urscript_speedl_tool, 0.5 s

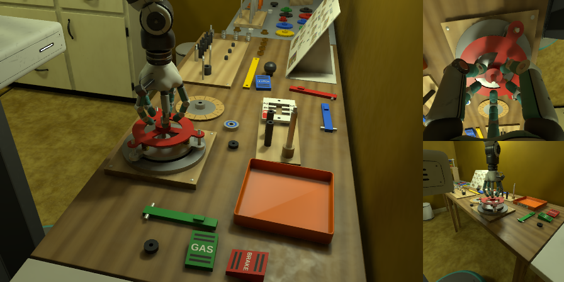R -114 489 823, 0 100 0, -29 0 96, 51, tips 0 -33 146, 32 -10 146, 20 27 147, -19 27 147, -32 -10 147. Camera 613, 1 56 83, 100 -2 0

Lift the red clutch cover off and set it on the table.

speedl(in_tool([0.000, 0.000, 0.041, 0.00, 0.00, 0.00]), a=5)
rq_move(172)
set_thumb([0.000, 0.000, 0.000])
set_index([0.000, 0.000, 0.000])
set_middle([0.000, 0.000, 0.000])
set_ring([0.000, 0.000, 0.000])
set_little([0.000, 0.000, 0.000])
